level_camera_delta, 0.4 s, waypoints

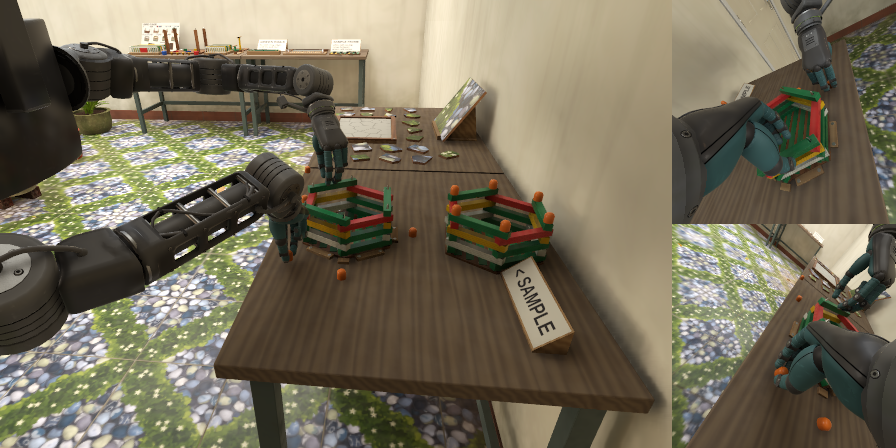R -102 447 701, 0 100 -1, 11 1 99, 10, tips 15 34 124, 24 58 125, 6 61 125, -10 41 61. L -23 366 908, 1 100 -1, -41 2 91, 29, tips 14 -25 124, 24 -69 126, 6 -69 125, -10 -40 66. Base. Camera 1280, 0 48 88, 100 1 0

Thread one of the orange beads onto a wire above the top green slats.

R551417514501500499490t501512496i499495498m500494498r500501496 L467492549500500500501t500501500i500499500m500500500r500500500 B500501500
